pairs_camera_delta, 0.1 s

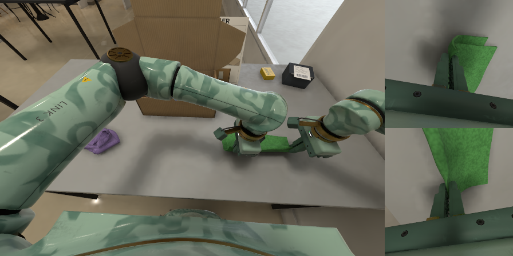R 353 72 447, 1 50 86, 6 -86 50, 4. L 155 71 451, 1 51 86, 6 -86 51, 4. Base. Head 3 56. Camera 475, 0 -56 -83

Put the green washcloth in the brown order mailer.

R: position x=-2 y=-29 z=-19 rotation rx=-0.8 ry=-0.1 rz=-0.1 grip=-4 | L: position x=-1 y=-28 z=-18 rotation rx=-1.0 ry=-0.4 rz=+0.3 grip=-4 | base forward=+0 left=+0 turn_left=+0.0
